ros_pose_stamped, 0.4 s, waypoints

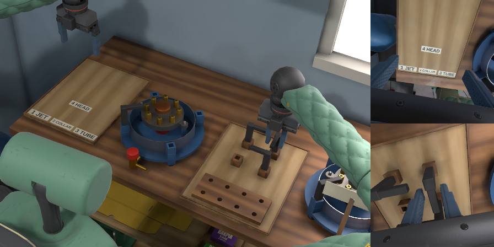R 659 -286 89, 0 0 -100, 2 -100 0, 28. L 606 329 222, 0 0 -100, -5 -100 0, 110. Camera -453 -546 1188, 65 32 -69, 47 -88 4
right_pose: {position: {x: 0.6593, y: -0.2856, z: 0.0890}, orientation: {x: 1.000, y: 0.008, z: -0.001, w: 0.000}}
right_gripper: {position: 0.0283}
left_pose: {position: {x: 0.6058, y: 0.3286, z: 0.2220}, orientation: {x: 1.000, y: -0.026, z: 0.001, w: 0.001}}
left_gripper: {position: 0.1100}

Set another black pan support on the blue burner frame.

right_pose: {position: {x: 0.6592, y: -0.2857, z: 0.0894}, orientation: {x: 1.000, y: 0.008, z: -0.001, w: 0.000}}
right_gripper: {position: 0.0003}
left_pose: {position: {x: 0.6057, y: 0.3285, z: 0.2222}, orientation: {x: 1.000, y: -0.026, z: 0.001, w: 0.002}}
